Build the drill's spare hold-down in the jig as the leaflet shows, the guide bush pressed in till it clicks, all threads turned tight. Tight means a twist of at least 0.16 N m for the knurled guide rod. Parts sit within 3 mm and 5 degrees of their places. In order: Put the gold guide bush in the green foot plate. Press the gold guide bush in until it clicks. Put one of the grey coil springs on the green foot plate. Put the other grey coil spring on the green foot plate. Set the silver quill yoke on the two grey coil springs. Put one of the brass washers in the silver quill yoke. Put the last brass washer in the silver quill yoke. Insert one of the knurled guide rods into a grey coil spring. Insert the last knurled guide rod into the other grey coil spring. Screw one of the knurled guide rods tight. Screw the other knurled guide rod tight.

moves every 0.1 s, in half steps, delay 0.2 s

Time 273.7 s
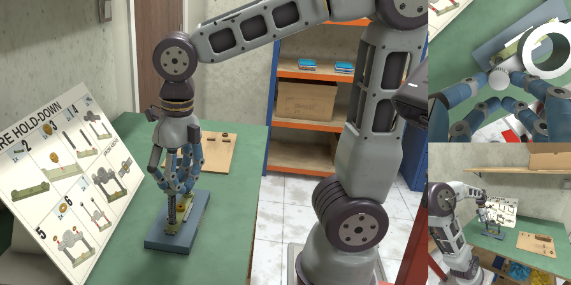C525 R487596410500600500568500574026t518478647i518520647m482508647r482494647e577505411

Rt500533482i500455471m500460467r500542465
R500500500500502500500t500532482i500455470m500460467r500542465
R498500499500514500500t500526487i500462478m500467476r500535474
R497500498500526500500t500519492i500470486m500475485r500527483
R495498497500534500500t500517493i500473488m500477487r500525485
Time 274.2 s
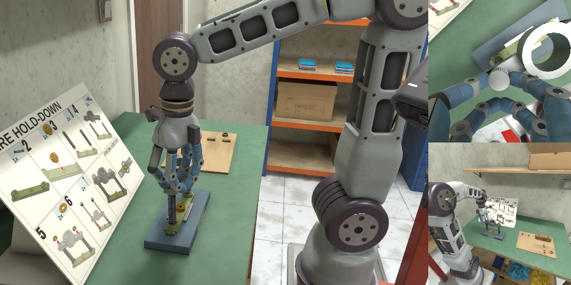C525 R487596410500600500568500573020t518482646i518518646m482505645r482496646e577505411

R495500497500534500500t501520491i500468484m500473483r500529481
R495500497500536500500t501524489i500464480m500468479r500533477
R495500497500536500500t502527486i500460476m500464474r500537472
R495500497500536500500t502530483i500456471m500461469r500540467
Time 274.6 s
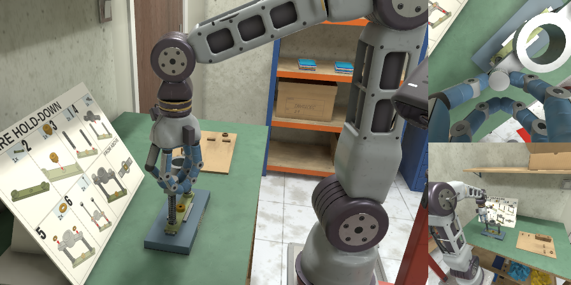C525 R486596409500600500581500558020t517482646i518518646m482506645r482496646e576505411

R495500497500534500500t502533481i500453467m500458465r500543463
R497500498500524500500
hold
hold
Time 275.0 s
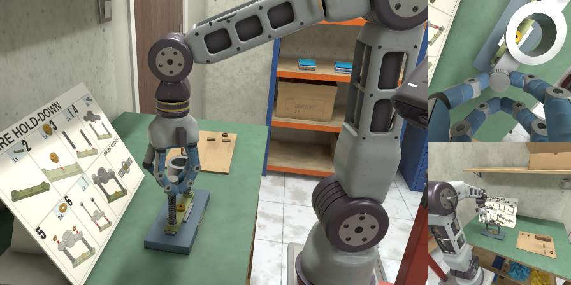C525 R485596409500600500593500538019t518482645i518518646m482505645r482496645e575505411

Rt500525487i500462478m500466476r500535474
Rt500509497i500485495m500487494r500514493
Rt500499500i500500501m500499500r500500501
Ri500501500m500501500r500499500
hold
Rt500500499i500500499m500500499r500500499
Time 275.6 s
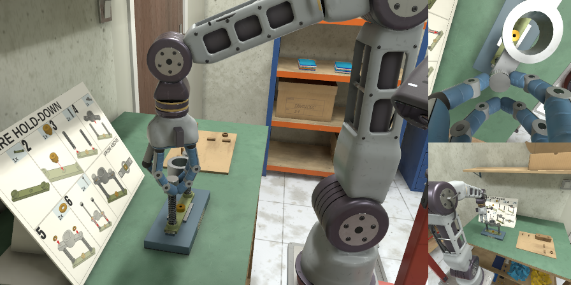C525 R485596409500600500594500534022t517481646i518519647m482507646r482495646e574505411

Rt500498500i500501499m500502499r500498499
Rt500492500i500505499m500508500r500492500
Rt501491501i500507500m500513501r500488500
Rt501494501i500504500m500513501r500486501
R500496500t500499501i500501501m500509501r500489501
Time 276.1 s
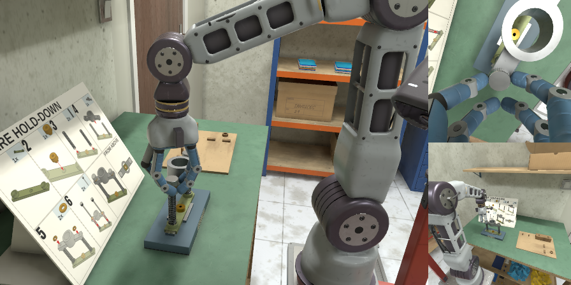C525 R485596408500600500594500533028t518478646i518522646m482510645r482492646e575505411

R500486500t500502500i500498500m500505500r500493500
R500476500
R500470500t500503500r500498500
R500470500i500499500
